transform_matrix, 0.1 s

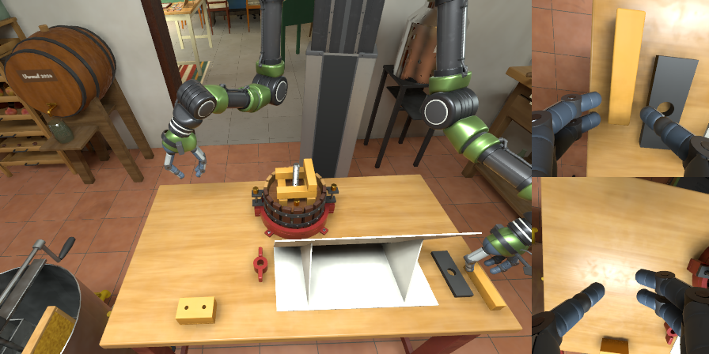R 440 -399 202, 0 0 -100, -51 86 0, 32, tips 0 -25 146, 12 24 146, -12 24 147. L 486 440 49, 0 0 -100, 28 -96 0, 40, tips 0 29 145, 12 -28 146, -12 -27 146. Base. Camera 959 -18 730, -70 -19 -68, -23 97 -3
right matrix: -0.859 -0.512 -0.001 0.440 -0.512 0.859 0.001 -0.399 0.000 0.002 -1.000 0.202; gripper: 0.032; thumb: 0.000 -0.025 0.146; index: 0.012 0.024 0.146; middle: -0.012 0.024 0.147
left matrix: 0.960 0.280 -0.001 0.486 0.280 -0.960 0.004 0.440 0.000 -0.004 -1.000 0.049; gripper: 0.040; thumb: 0.000 0.029 0.145; index: 0.012 -0.028 0.146; middle: -0.012 -0.027 0.146
base: 0.000 0.000 0.000

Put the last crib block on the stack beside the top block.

right gripper: 0.031; thumb: 0.000 -0.024 0.145
left matrix: 0.960 0.280 -0.001 0.486 0.280 -0.960 0.004 0.440 0.000 -0.004 -1.000 0.048; gripper: 0.039; middle: -0.012 -0.028 0.146
